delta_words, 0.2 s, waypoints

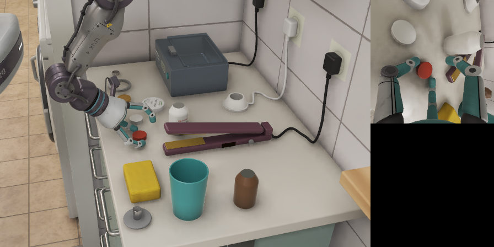R -90 635 904, 67 69 27, 64 -37 -67, 53, tips 0 -32 122, 29 17 123, -29 17 123. Camera 658, 1 56 83, 100 -2 0

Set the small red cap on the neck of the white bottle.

R right 1 down 3 near 1 tipaway 0 close 7t500502501i498499500m503498500
